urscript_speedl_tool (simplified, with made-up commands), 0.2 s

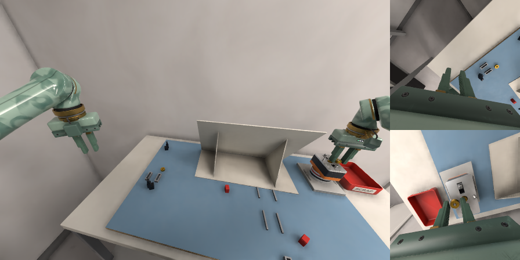R 568 365 380, 0 100 -1, -96 1 29, 26. L -363 287 354, 0 100 0, 93 0 38, 20. Base. Head -8 31. Camera 496, 0 52 86, 100 0 0

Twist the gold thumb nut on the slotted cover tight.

right: speedl(in_tool([0.002, 0.000, 0.004, 0.01, -0.01, -2.00]), a=5)
right: rq_move(195)
left: speedl(in_tool([0.000, 0.000, 0.000, 0.00, 0.00, 0.00]), a=5)
left: rq_move(208)
set_base([0.000, 0.000, 0.00])
set_head([0.00, 0.00])
